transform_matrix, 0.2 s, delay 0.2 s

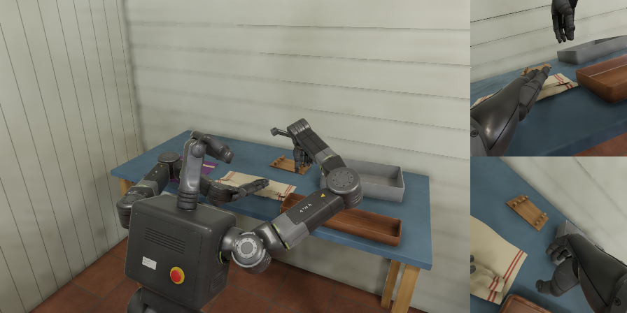R 634 -193 974, 0 -1 -100, 100 1 0, 57, tips 15 11 124, 21 83 125, 4 83 125, -12 83 122, -28 85 109. L 501 -79 841, 39 -47 -79, -90 -1 -44, 30, tips 57 -104 74, 27 -143 97, 4 -153 102, -17 -145 98, -40 -123 85. Base. Camera -545 -520 1570, 80 43 -42, 47 -88 0
right matrix: -0.014 1.000 0.000 0.634 1.000 0.014 -0.005 -0.193 -0.005 0.000 -1.000 0.974; gripper: 0.057; thumb: 0.015 0.011 0.124; index: 0.021 0.083 0.125; middle: 0.004 0.083 0.125; ring: -0.012 0.083 0.122; little: -0.028 0.085 0.109
left matrix: -0.197 -0.900 0.389 0.501 -0.884 -0.008 -0.467 -0.079 0.423 -0.436 -0.794 0.841; gripper: 0.030; thumb: 0.057 -0.104 0.074; index: 0.027 -0.143 0.097; middle: 0.004 -0.153 0.102; ring: -0.017 -0.145 0.098; little: -0.040 -0.123 0.085
base: 0.000 0.000 0.000

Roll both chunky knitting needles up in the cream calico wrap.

right matrix: -0.014 1.000 0.000 0.634 1.000 0.014 -0.006 -0.193 -0.006 0.000 -1.000 0.973; little: -0.027 0.084 0.109
left matrix: -0.194 -0.899 0.392 0.524 -0.884 -0.013 -0.468 -0.076 0.426 -0.438 -0.792 0.815; thumb: 0.055 -0.103 0.074; ring: -0.017 -0.145 0.097
